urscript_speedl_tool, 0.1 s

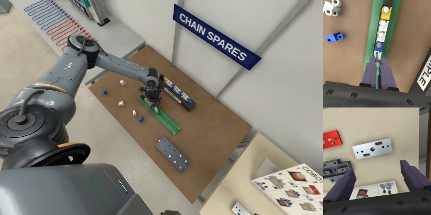R 464 733 -288, 0 100 0, -68 0 73, 94. L -48 813 333, 0 100 0, 71 0 70, 11. Base. Head 47 69. Camera 920, 0 93 36, 100 0 0

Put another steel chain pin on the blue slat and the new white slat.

speedl(in_tool([0.000, 0.000, 0.000, 0.00, 0.00, 0.00]), a=5) # right
rq_move(0) # right
speedl(in_tool([0.003, 0.001, 0.020, 0.03, -0.03, 0.00]), a=5) # left
rq_move(254) # left
set_base([0.000, 0.000, 0.00])
set_head([0.00, 0.00])
